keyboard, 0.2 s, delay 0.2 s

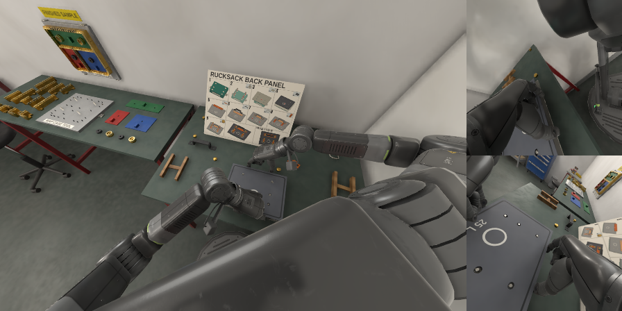R 110 572 328, -3 99 -10, -96 0 29, 50, tips 12 3 124, 14 92 125, 6 44 72, -10 40 65, -21 39 58. L 57 569 149, 4 99 12, -96 0 29, 50, tips 18 -1 124, 16 -90 126, 6 -44 73, -10 -40 65, -21 -39 59. Base. Head -23 55. Camera 1464, 0 82 57, 100 0 0

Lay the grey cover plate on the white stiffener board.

R> x1 L> x2
